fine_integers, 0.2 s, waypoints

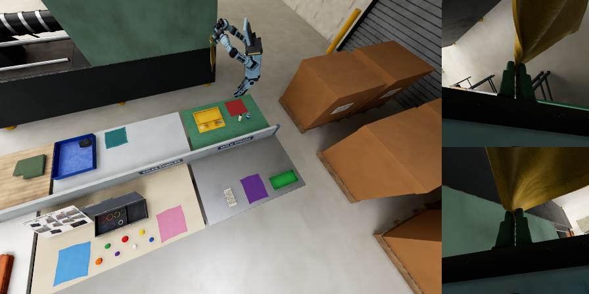R 633 -186 569, 62 0 -79, 14 98 11, 4. L 631 64 567, 61 -1 -79, -76 26 -59, 5. Base. Camera 495 2339 1829, -4 -44 -90, -100 -3 6
63285,-18570,56894,2211,24702,829,437,63109,6388,56724,-15630,20422,-5447,466,0,0,0

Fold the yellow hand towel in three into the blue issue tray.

63233,-18483,56937,2192,24685,829,615,63063,6474,56747,-15648,20412,-5445,618,5414,117,927
